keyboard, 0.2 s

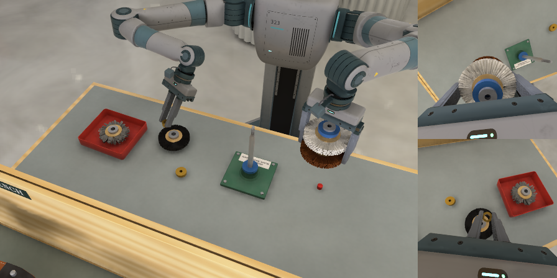R -187 978 981, -41 84 -34, -65 0 76, 24. L 284 784 673, 0 100 0, -79 0 62, 116. Base. Camera 1082, -2 74 67, 100 3 0

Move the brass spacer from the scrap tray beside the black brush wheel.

R> d9 f6 s1 x6 L> x7
